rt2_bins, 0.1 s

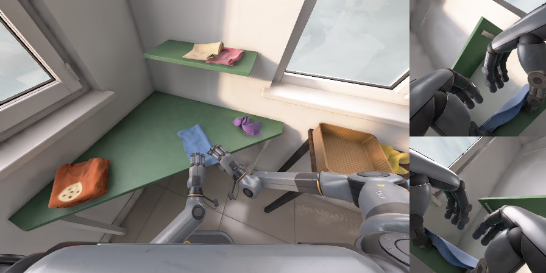R 479 -38 811, 64 61 -47, 36 31 88, 52, tips 17 10 124, 26 78 125, 6 78 125, -16 82 121. L 453 25 812, 88 5 -47, -47 7 -88, 47, tips 17 -14 123, 26 -77 125, 6 -79 124, -15 -78 121. Base. Head 0 50. Camera 127 0 1398, 64 0 -77, 0 -100 0

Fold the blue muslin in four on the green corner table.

0 128 127 127 128 128 128 139 128 129 128 128 127 128 128 127 128 128 127 128 127 128 127 128 128 128 151 128 127 128 128 129 128 128 129 128 128 129 128 128 128 128 128 128
